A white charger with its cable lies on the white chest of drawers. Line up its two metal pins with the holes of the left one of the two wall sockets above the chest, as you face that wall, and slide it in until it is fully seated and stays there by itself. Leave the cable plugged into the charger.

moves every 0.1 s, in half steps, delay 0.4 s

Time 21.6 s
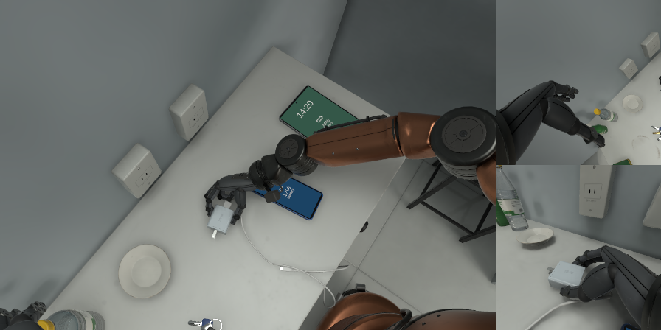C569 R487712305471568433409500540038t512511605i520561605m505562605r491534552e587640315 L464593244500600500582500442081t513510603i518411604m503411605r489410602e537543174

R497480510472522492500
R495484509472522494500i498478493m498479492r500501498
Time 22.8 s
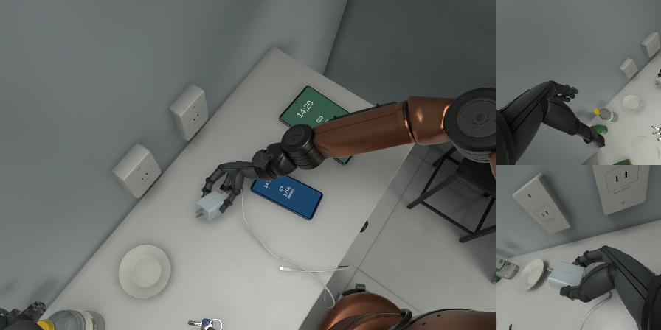C569 R485699309447535423434540563038t512510605i520561606m506561606r491536547e589632318 L464593244500600500582500442081t513510603i518411604m503411605r489410602e537543174

R492484502471522491500
R492484498472522492500
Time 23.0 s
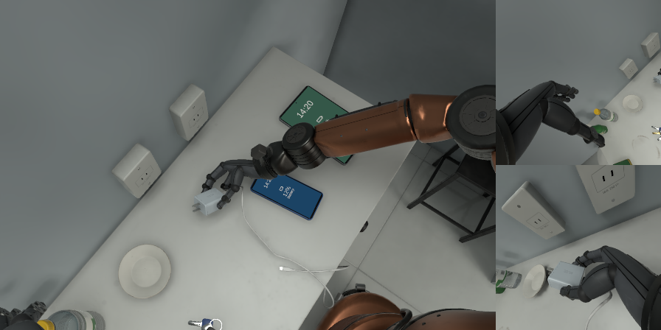C569 R484697310440526425443552564038t512510605i520561606m506561606r491536547e589630318 L464593244500600500582500442081t513510603i518411604m503411605r489410602e537543174

R491484495472524492500
R489484494471524491500
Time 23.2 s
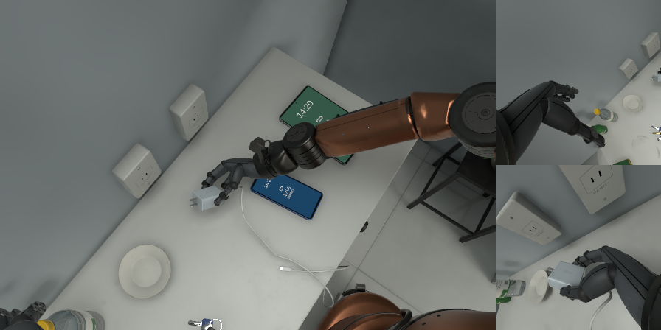C569 R483695311434520427450560562038t512510605i520561606m506561606r491536547e589629319 L464593244500600500582500442081t513510603i518411604m503411605r489410602e537543174

R488482493471522491500
R488482493472522492500
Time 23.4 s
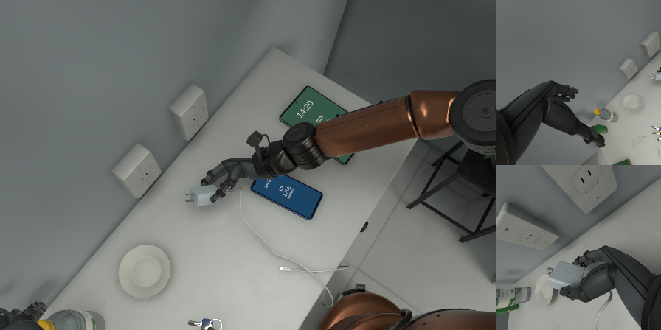C569 R482693312429515431457568559038t512510605i520561606m506561606r491536547e589627319 L464593244500600500582500442081t513510603i518411604m503411605r489410602e537543174

R489484492472522492500
R489484492470524493500
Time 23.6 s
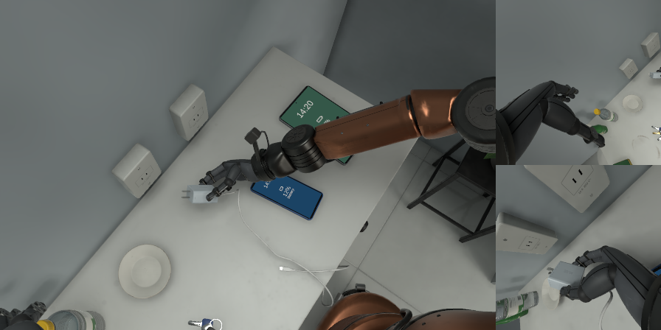C569 R481691311423510437465576555038t512510605i520561606m506561606r491536547e589626319 L464593244500600500582500442081t513510603i518411604m503411605r489410602e537543174

R487482491470524493500
R486482493472522492500
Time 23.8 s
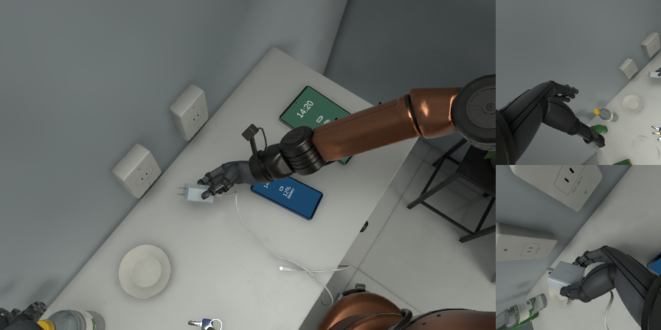C569 R479689311418506443472583549038t512510605i520561606m506561606r491536547e588624319 L464593244500600500582500442081t513510603i518411604m503411605r489410602e537543174

R486482493472522492500
R487484491472522492500
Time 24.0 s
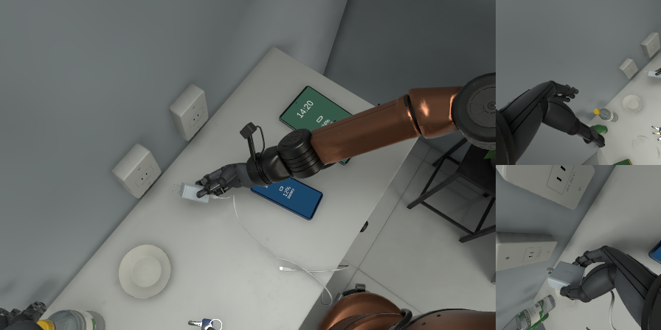C569 R478688310414502450478588541038t512510605i520561606m506561606r491536547e587622319 L464593244500600500582500442081t513510603i518411604m503411605r489410602e537543174

R486486488472522492500
R481490485474520493500
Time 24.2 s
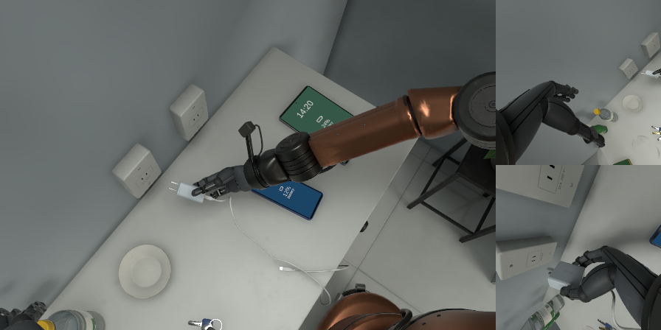C569 R476686310409499458484593533038t512510605i520561606m506561606r491536547e587622318 L464593244500600500582500442081t513510603i518411604m503411605r489410602e537543174

R478494482477518492500
R478496482479518493500e484514492
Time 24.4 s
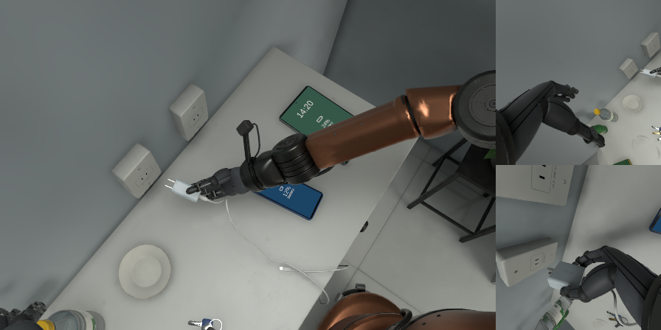C569 R474684309406498466489597524038t512510605i520561606m506561606r491536547e586620318 L464593244500600500582500442081t513510603i518411604m503411605r489410602e537543174

R484498487484514496500
R490500493490508497500
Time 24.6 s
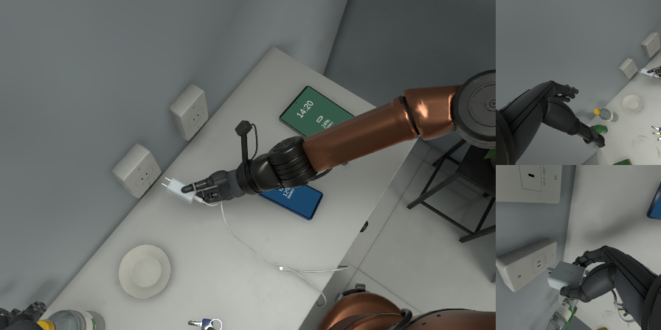C569 R472683308404498474494599514038t512510605i520561606m506561606r491536547e585619317 L464593244500600500582500442081t513510603i518411604m503411605r489410602e537543174

R496498495494504499500
hold
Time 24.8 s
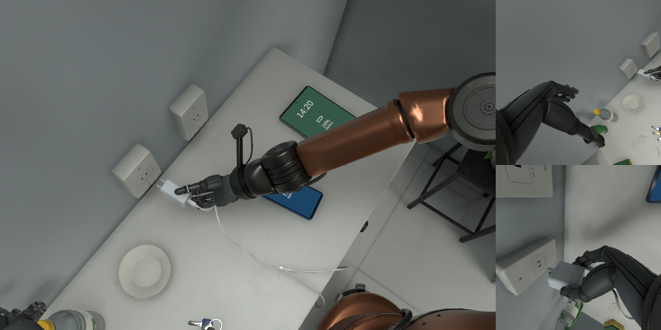C569 R470682306402498481497600506038t512510605i520561606m506561606r491536547e582619316 L464593244500600500582500442081t513510603i518411604m503411605r489410602e537543174

hold
R500498500
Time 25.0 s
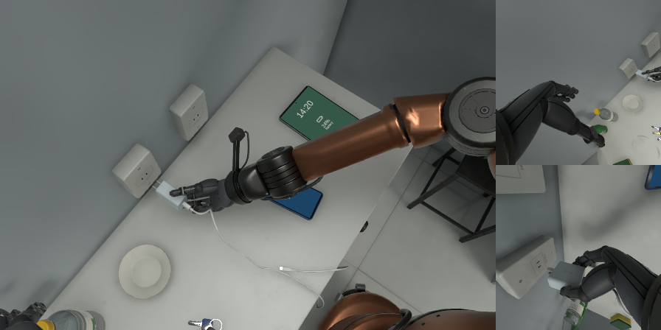C569 R468682305401499485499600500038t512510605i520561606m506561606r491536547e582621316 L464593244500600500582500442081t513510603i518411604m503411605r489410602e537544174

hold
hold
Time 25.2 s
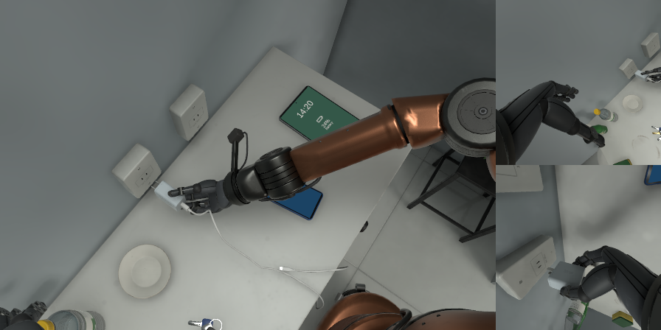C569 R468682305401499487499600498038t512510605i520561606m506561606r491536547e581621315 L464593244500600500582500442081t513510603i518411604m503411605r489410602e537544174

Rt503540487i498477493r500499500
Rr500496502
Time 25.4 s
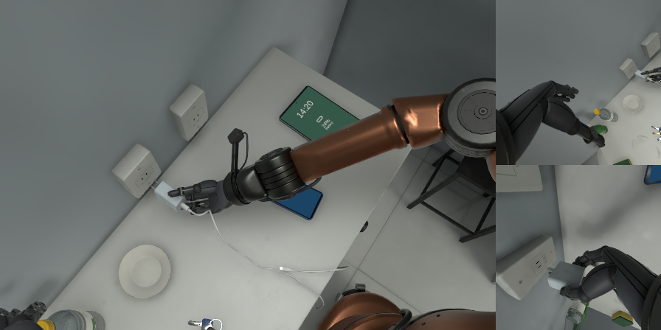C569 R468682305401499487499600498038t512510605i520561606m506561606r491536547e581621315 L464593244500600500582500442081t513510603i518411604m503411605r489410602e537544174

hold
hold
Rt505540487
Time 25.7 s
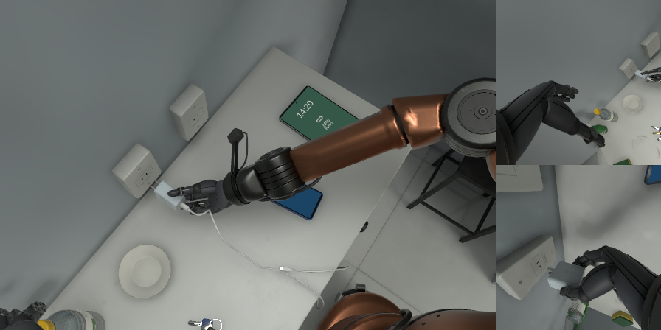C569 R468682305401499487499600498038t512510605i520561606m506561606r491536547e581621315 L464593244500600500582500442081t513510603i518411604m503411605r489410602e537544174

hold
hold
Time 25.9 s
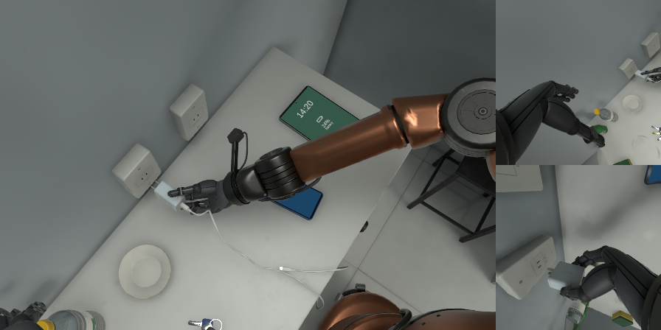C569 R468682305401499486499600498038t512510605i520560606m506561606r491535547e581621315 L464593244500600500582500442081t513510603i518411604m503411605r489410602e537544174

hold
hold
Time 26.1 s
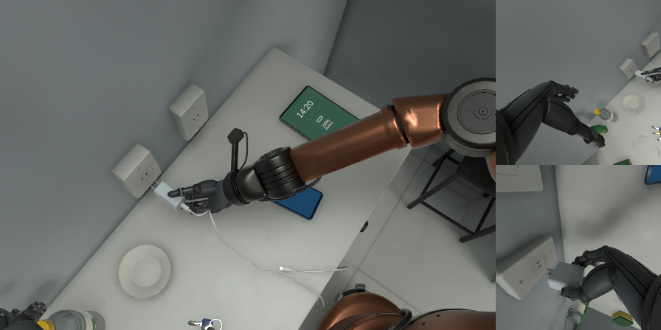C569 R468682305401499486499600499038t511510605i521560606m506562606r491532549e581621315 L464593244500600500582500442081t513510603i518411604m503411605r489410602e537544174

hold
R496504500497500496500
R491508504496500495500
R488516505494502494500
R486506513494504494500e422430429
R485486519e440446439
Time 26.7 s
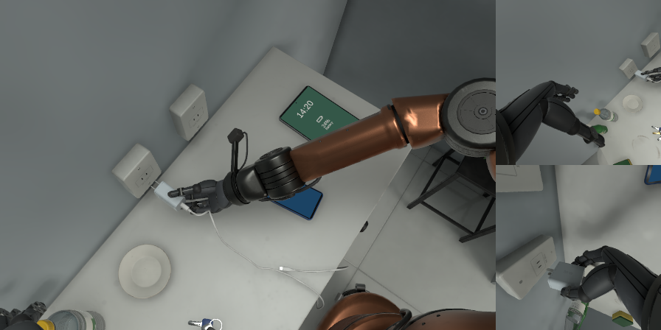C569 R468682305401499486499600499038t511510605i521560606m506562606r491532549e581621315 L464593244500600500582500442081t513510603i518411604m503411605r489410602e537544174

R489484517498502499500
hold
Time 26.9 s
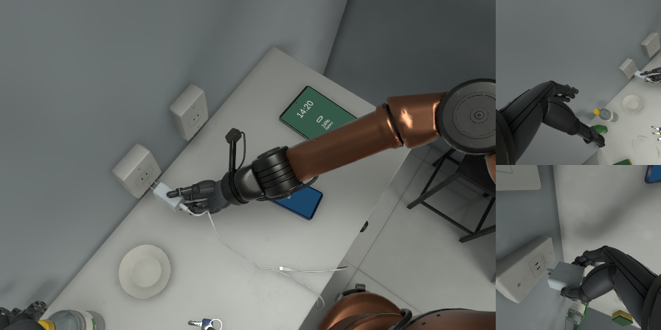C569 R467683305401500486501600497038t511510605i521560606m506562606r491532549e576615312 L464593244500600500582500442081t513510603i518411604m503411605r489410602e537544174

R500500504
R500500500501500498500
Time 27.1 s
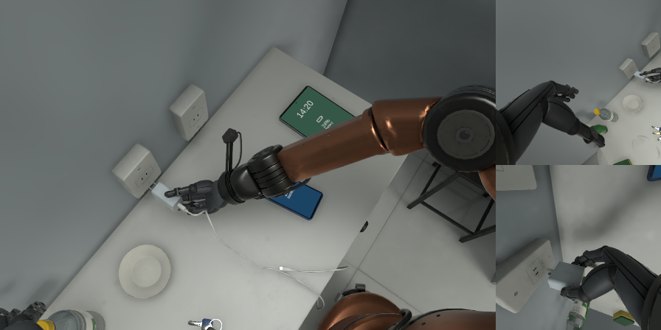C569 R465685306401502487503600494038t511510605i521560606m506562606r491532549e567608305 L464593244500600500582500442081t513510603i518411604m503411605r489410602e537544174

hold
hold
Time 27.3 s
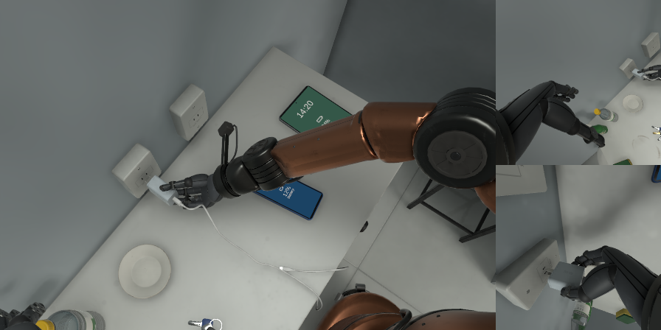C569 R464683308401502488503600493038t511510605i521560606m506562606r491532549e564605301 L464593244500600500582500442081t513510603i518411604m503411605r489410602e537543174

hold
hold
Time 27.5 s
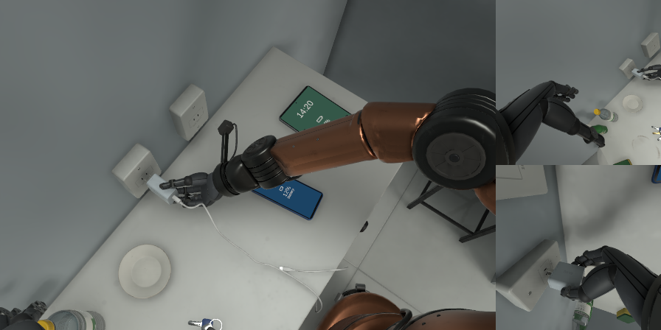C569 R464683308401502488503600493038t511510605i521560606m506562606r491532549e564605300 L464593244500600500582500442081t513510603i518411604m503411605r489410602e537544174

hold
hold
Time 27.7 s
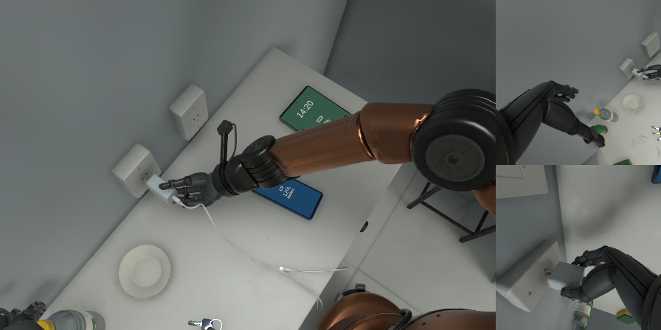C569 R463683308401503488504600493038t511510605i521560606m506562606r491532549e563605300 L464593244500600500582500442081t513510603i518411604m503411605r489410602e537543174

hold
hold
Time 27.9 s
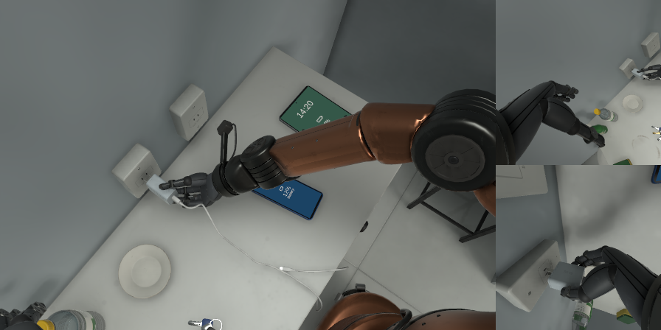C569 R463683308401503488504600493038t511510605i521560606m506562606r491532549e563605300 L464593244500600500582500442081t513510603i518411604m503411605r489410602e537543174

R500498500
R497498501
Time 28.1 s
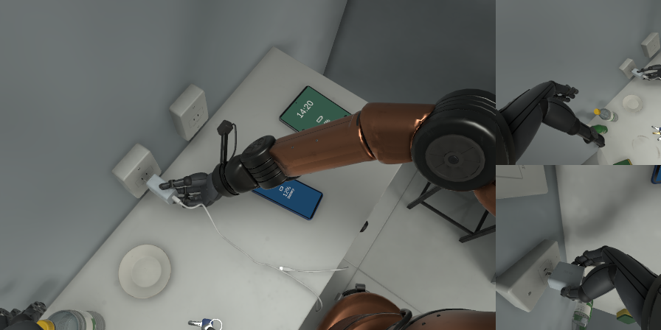C569 R463683308401503488504600493038t511510605i521560606m506562606r491532549e563605300 L464593244500600500582500442081t513510603i518411604m503411605r489410602e537543174

R495498502
R494498503
R493498505
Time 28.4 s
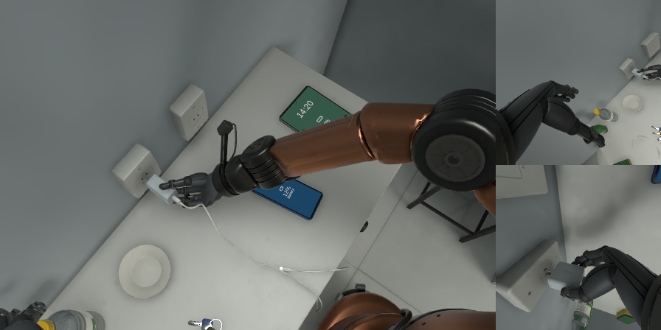C569 R464683308401503488504600493038t511510605i521560606m506562606r491532549e563605300 L464593244500600500582500442081t513510603i518411604m503411605r489410602e537543174

R495500504
R496500503
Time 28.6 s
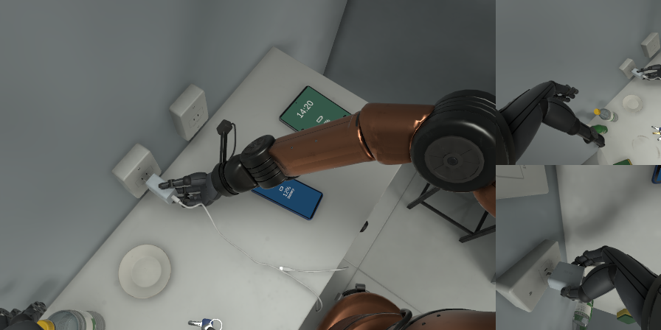C569 R463683308401503488504600493038t511510605i521560606m506562606r491532549e563605300 L464593244500600500582500442081t513510603i518411604m503411605r489410602e537543174

R495500504
hold
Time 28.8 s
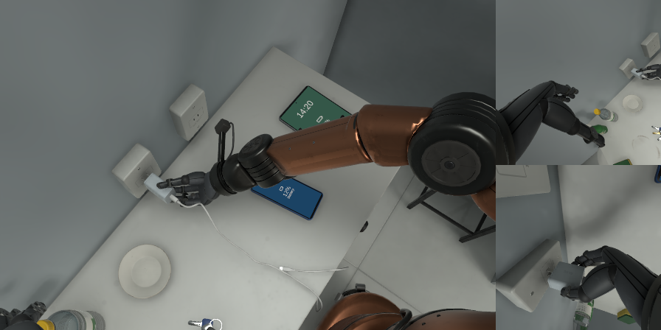C569 R462683309401503488504600493038t511510605i521560606m506562606r491532549e562605299 L464593244500600500582500442081t513510603i518411604m503411605r489410602e537543174

hold
hold
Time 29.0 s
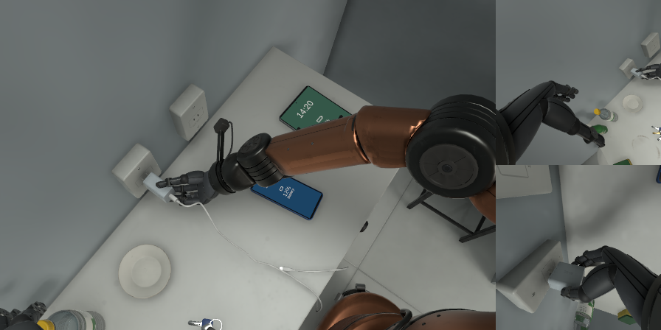C569 R462683309401503488504600493038t510510605i521560606m506562606r491532549e562605298 L464593244500600500582500442081t513510603i518411604m503411605r489410602e537543174

R496496503
R493496505
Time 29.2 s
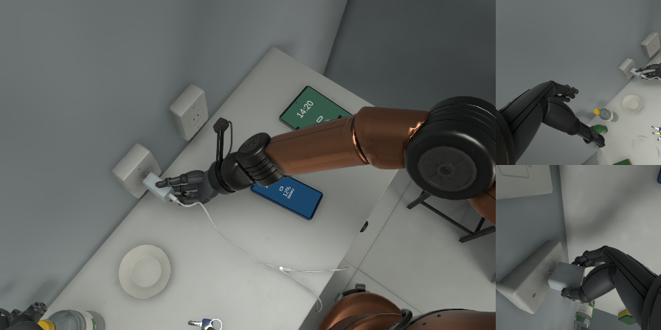C569 R462683309401503488504600493038t509510604i521560606m506562606r491532549e561606298 L464593244500600500582500442081t513510603i518411604m503411605r489410602e537543174

R492496507497500501500
R491494509
R488494510496500500500
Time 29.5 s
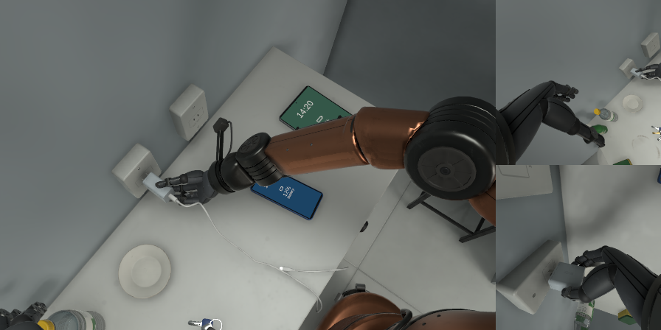C569 R462683309401503488504600493038t509510604i521560606m506562606r491532549e561606298 L464593244500600500582500442081t513510603i518411604m503411605r489410602e537543174

R490494511
R488492510496502500500
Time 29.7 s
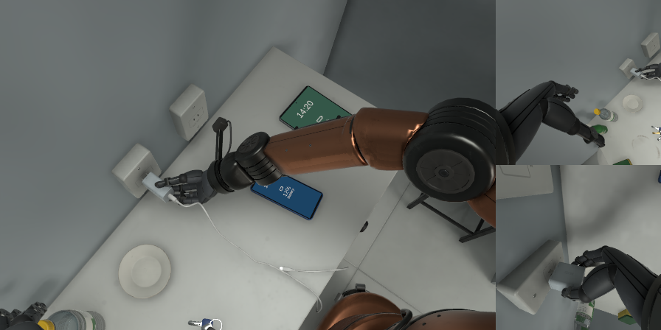C569 R461683310401503488504600493038t509511604i521560606m506562606r491532549e561606297 L464593244500600500582500442081t513510603i518411604m503411605r489410602e537543174

R485490510496502500500
R484490514
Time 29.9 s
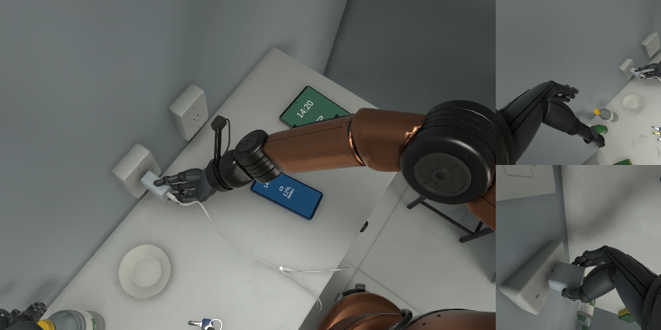C569 R461683310401503487504600491038t509511604i521560606m506562606r491532549e560606297 L464593244500600500582500442081t513510603i518411604m503411605r489410602e537544174

R483488516497502501500
R483488516
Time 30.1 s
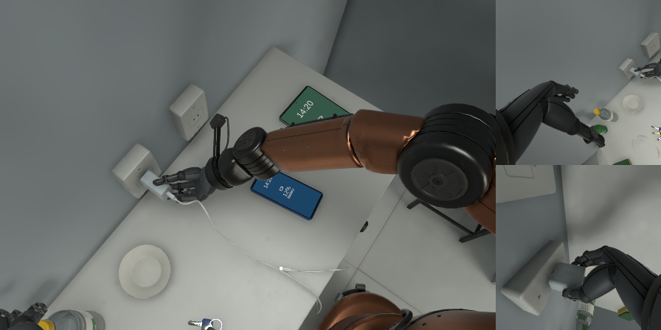C569 R460683311401503487505599490038t508511604i521560606m506562606r491532549e560607296 L464593244500600500582500442081t513510603i518411604m503411605r489410602e537544174

R483486516499502502500
R481486515
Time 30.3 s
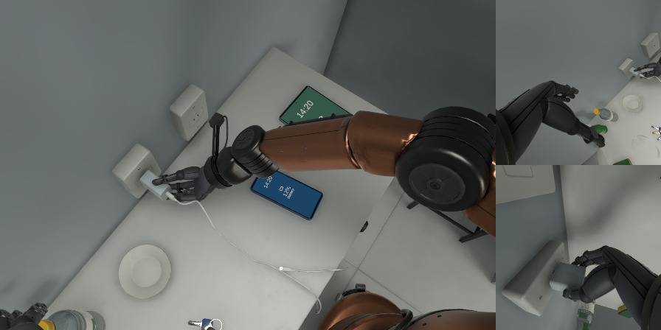C569 R460683311401504487505599488038t507511604i521560606m506562606r491532549e559607295 L464593244500600500582500442081t513510603i518411604m503411605r489410602e537544174

hold
hold
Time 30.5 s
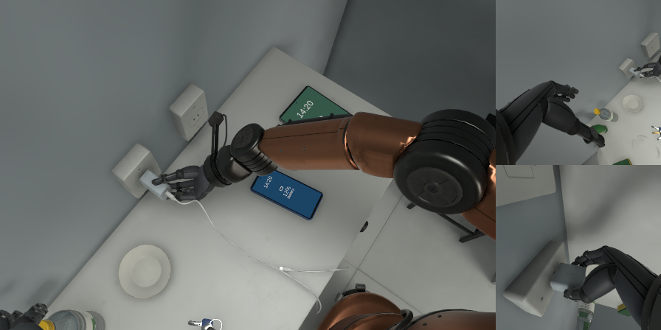C569 R460683311401504487506599486037t505511604i521560606m506563606r491532549e559608294 L465593244500600500582500442081t513510603i518411604m503411605r489410602e537544174

hold
hold
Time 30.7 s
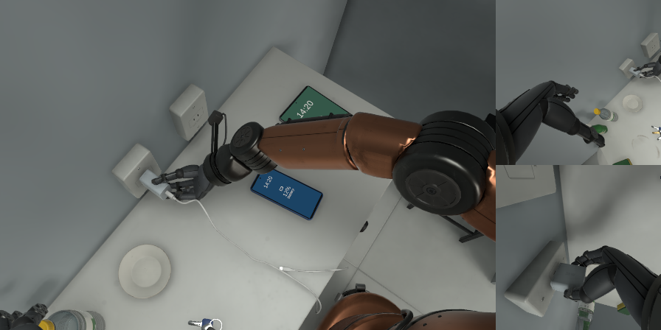C569 R460682311401504486506599485037t506511604i521560606m506563606r491532549e558608294 L464593244500600500582500442081t513510603i518411604m503411605r489410602e537544174

hold
hold
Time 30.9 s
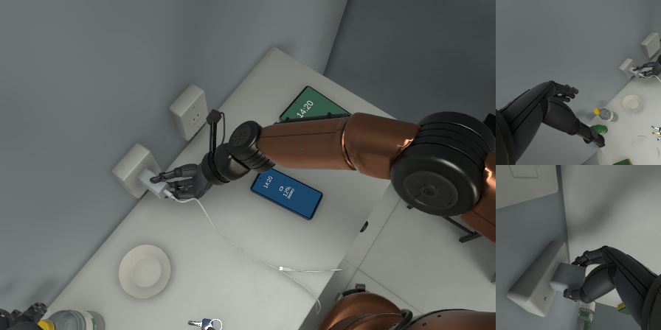C569 R459682312401504486506599485037t506511604i521560606m506563606r491532549e558608294 L464593244500600500582500442081t513510603i518411604m503411605r489410602e537544174

R488492510503502504500
R492494507505502503500
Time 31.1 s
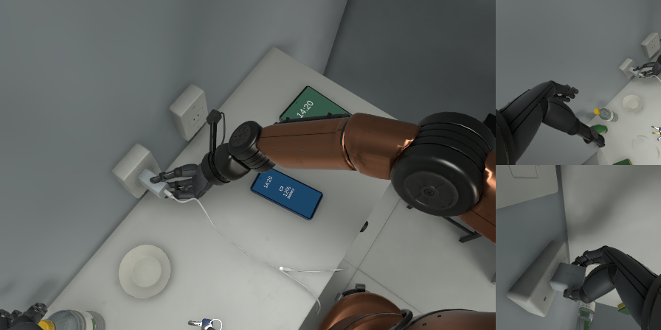C569 R459682312401504486506599485037t506511604i521560606m506563606r491532549e558608294 L464593244500600500582500442081t513510603i518411604m503411605r489410602e537544174

R495496504509502505500
R497498501509502505500
R501500498508502502500
